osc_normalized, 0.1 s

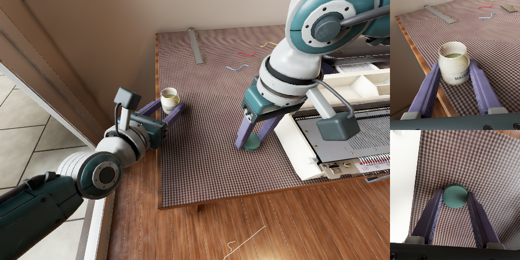R 320 -150 12, 0 0 -100, -18 98 0, 39. L 444 9 14, 81 -47 -34, -50 -87 0, 43. Camera 170 -10 298, 55 -8 -83, -14 -99 0

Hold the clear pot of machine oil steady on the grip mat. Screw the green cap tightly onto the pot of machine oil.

[-0.001, 0.000, 0.068, 0.000, 0.000, 0.000, 0.26, -0.024, -0.015, 0.012, 0.000, 0.000, 0.000, 0.17]
